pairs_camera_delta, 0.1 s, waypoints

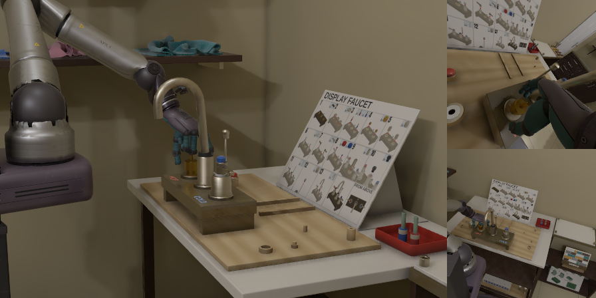R -78 31 1653, 0 98 20, 85 10 -51, 67, tips 15 6 124, 24 88 125, 6 87 125, -10 40 66, -22 39 59. Base. Camera 479, 0 -98 -20

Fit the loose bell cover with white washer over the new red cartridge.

position x=+0 y=-32 z=-3 rotation rx=+0.0 ry=-0.3 rz=+0.0 grip=+1 thumb thumb_x=-1 thumb_y=-1 thumb_z=+0 index index_x=+0 index_y=+1 index_z=+0 middle middle_x=+0 middle_y=+0 middle_z=+0 ring ring_x=+0 ring_y=+0 ring_z=+0 little little_x=+0 little_y=+0 little_z=+1 | base forward=+0 left=+0 turn_left=+0.0
